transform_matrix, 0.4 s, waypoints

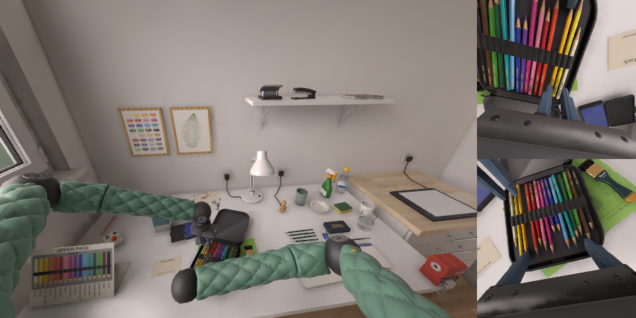R 537 198 51, 55 -8 -83, -16 -99 0, 105. L 686 249 71, 7 -1 -100, 11 99 0, 17. Base. Camera 151 17 792, 89 13 -43, 14 -99 0
right matrix: 0.822 -0.157 0.547 0.537 -0.133 -0.988 -0.084 0.198 0.553 -0.004 -0.833 0.051; gripper: 0.105
left matrix: -0.991 0.114 0.068 0.686 0.114 0.993 -0.010 0.249 -0.069 -0.002 -0.998 0.071; gripper: 0.017
base: 0.000 0.000 0.000

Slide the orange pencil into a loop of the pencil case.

right matrix: 0.821 -0.165 0.546 0.542 -0.139 -0.986 -0.089 0.195 0.554 -0.003 -0.833 0.040; gripper: 0.104
left matrix: -0.986 -0.159 0.059 0.689 -0.158 0.987 0.010 0.297 -0.059 0.001 -0.998 0.130; gripper: 0.026
base: 0.000 0.000 0.001
